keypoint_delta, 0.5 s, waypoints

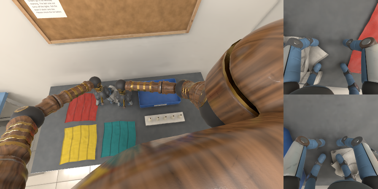R -141 1019 423, 0 100 0, -77 0 64, 55, tips 0 -37 179, 37 0 178, 0 37 178, -37 0 179. L -322 1020 447, 0 100 -1, -50 0 -86, 104, tips 0 62 179, 62 0 179, 0 -62 179, -62 0 179. Base. Head -28 64. Camera 1861, 0 90 43, 100 0 0

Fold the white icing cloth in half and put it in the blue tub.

R500501500504501497497501503t500500500i500500500m500500500r500500500 L499505500498500496503500503i501500500m500499500r500500500
